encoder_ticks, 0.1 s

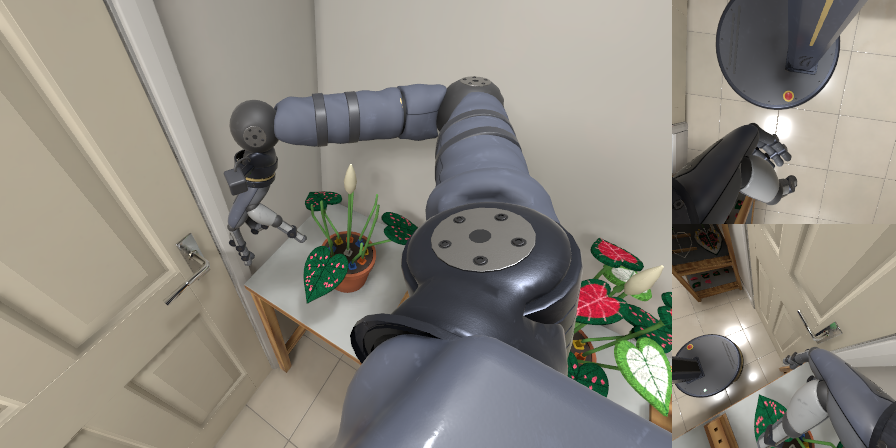R joints 67 73 -73 116 91 -79 12, 391 -297 1164, -50 -10 -86, 71 51 -48, 96, tips 15 -12 123, 24 106 124, 6 106 125, -10 40 66, -21 39 60. L joints -7 9 -95 11 37 -13 15, -95 308 594, -61 52 -59, -40 44 80, 21, tips 15 -29 124, 21 -64 125, 4 -65 125, -12 -65 122, -28 -67 109. Torso joints 927. Base. Head -56 49. Camera 96 -65 1636, 37 -55 -75, -83 -56 0
2814,2882,1221,3371,3083,1149,2185,96,15,-12,123,24,106,124,6,106,125,-10,40,66,-21,39,60,1973,2150,969,2177,2468,1899,2220,21,15,-29,124,21,-64,125,4,-65,125,-12,-65,122,-28,-67,109,927,0,0,2048,1411,2601

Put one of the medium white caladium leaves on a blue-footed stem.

2814,2886,1221,3376,3083,1151,2186,96,15,-12,123,24,106,124,7,106,125,-10,40,66,-21,39,60,1972,2147,968,2171,2467,1903,2222,21,15,-29,125,21,-64,125,4,-65,126,-12,-65,122,-28,-67,109,927,-48,0,2049,1411,2601
